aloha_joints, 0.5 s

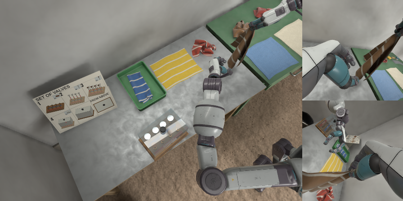R joints 144 45 -76 98 106 -59 -34, 781 -59 426, 50 11 -86, 9 98 17, 0, tips 20 52 154, 27 64 155, 6 61 154. L joints 124 64 -78 110 109 -39 50, 743 126 267, -14 -81 -57, -99 17 0, 38, tips 21 -29 153, 30 -87 155, 6 -87 155. Torso joints 291. Base. Camera 415 822 1268, 37 -20 -91, -58 -81 -6
[2.157, 1.120, -1.353, 1.928, 1.895, -0.679, 0.874, 0.32, 0.021, -0.029, 0.153, 0.030, -0.087, 0.155, 0.006, -0.087, 0.155, 2.512, 0.779, -1.334, 1.709, 1.844, -1.036, -0.588, 0.00, 0.020, 0.052, 0.154, 0.027, 0.064, 0.155, 0.006, 0.061, 0.154, 0.291, 0.000, 0.000, 0.000]

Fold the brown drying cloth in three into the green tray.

[2.147, 1.124, -1.388, 1.960, 1.834, -0.615, 0.997, 0.28, 0.022, -0.032, 0.153, 0.030, -0.085, 0.154, 0.006, -0.085, 0.154, 2.514, 0.779, -1.333, 1.708, 1.845, -1.038, -0.589, 0.00, 0.025, 0.084, 0.139, 0.029, 0.043, 0.146, 0.007, 0.051, 0.149, 0.290, 0.000, 0.000, 0.000]
